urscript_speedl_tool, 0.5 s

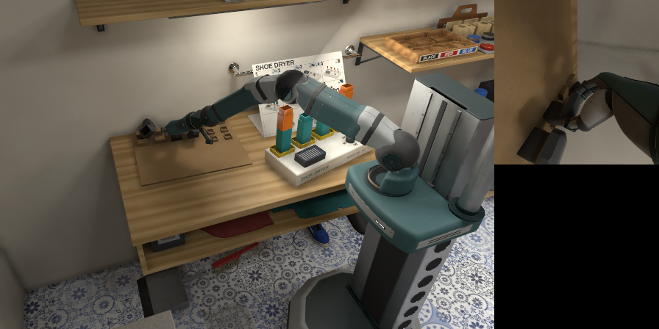R -266 875 1317, -20 63 75, -97 0 -25, 41, tips 15 17 125, 24 73 125, 7 74 126. Base. Camera 1751, 1 62 78, 100 -1 0

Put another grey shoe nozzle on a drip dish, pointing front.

speedl(in_tool([0.000, 0.000, 0.000, 0.00, 0.00, 0.00]), a=5)
rq_move(192)
set_thumb([0.006, 0.058, -0.021])
set_index([-0.005, -0.025, -0.007])
set_middle([-0.001, -0.023, -0.011])
set_base([0.000, 0.000, 0.000])
